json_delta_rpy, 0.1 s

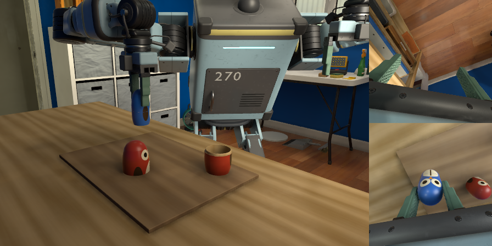R 404 -339 131, 0 0 -100, 85 52 0, 44. L 410 203 204, 0 0 -100, 0 100 0, 110. Base. Camera 1144 -267 281, -96 6 -28, 6 100 0

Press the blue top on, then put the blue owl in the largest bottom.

{"right": {"position": {"x": 14.6, "y": 14.8, "z": 5.4}, "rotation": {"roll": 0.0, "pitch": 0.0, "yaw": 2.8}, "grip": 0.31}}
